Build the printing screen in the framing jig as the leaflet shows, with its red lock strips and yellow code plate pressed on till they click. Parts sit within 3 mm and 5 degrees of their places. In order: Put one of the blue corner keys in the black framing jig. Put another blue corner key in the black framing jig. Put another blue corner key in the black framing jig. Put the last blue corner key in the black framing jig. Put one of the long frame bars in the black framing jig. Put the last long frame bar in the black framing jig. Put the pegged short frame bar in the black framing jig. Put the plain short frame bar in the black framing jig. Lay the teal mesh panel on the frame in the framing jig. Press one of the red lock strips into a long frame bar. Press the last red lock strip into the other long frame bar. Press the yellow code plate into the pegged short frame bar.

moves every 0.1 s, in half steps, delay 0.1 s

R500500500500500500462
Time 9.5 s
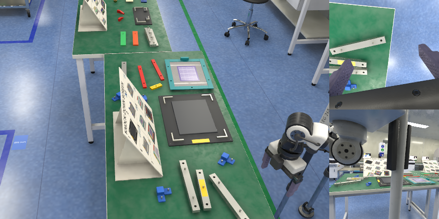C540 R603710419499600500546501411110e687674395

R488508504500494500500e492488503
R468518511500486500500e477470508
R444532520500476500500e453470509
R422544526500468500500e430484508
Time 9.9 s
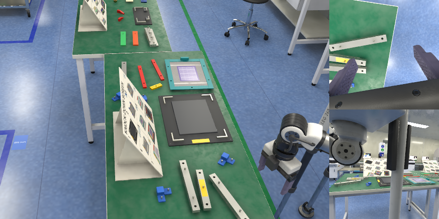C540 R600711420499600500550501413094e685671396

R410552530500462500500
R405554530499460502500
R407554533499460502500e404526513
R407554533499460502500e404534517
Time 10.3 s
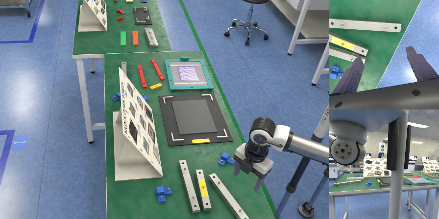C540 R582721426500600500570500429072e668670398

R405554532499460502500
R405554530499460502500
R407554531499460502500
R407554533499460502500
